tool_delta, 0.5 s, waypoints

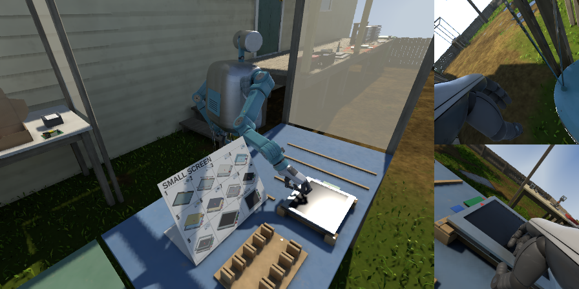R 319 659 706, 17 98 3, 71 -10 -70, 20, tips 16 22 106, 17 72 108, 6 43 73. L 52 987 1700, 0 100 0, -96 0 -26, 40, tips 15 -19 125, 21 -75 125, 4 -75 126. Base. Camera 1552, -2 50 87, 100 4 0

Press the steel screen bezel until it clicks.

R502503486500500500502t500499500i500501500m500501501 L500500499500500500501t500500499i500500500m500500499 B501500500
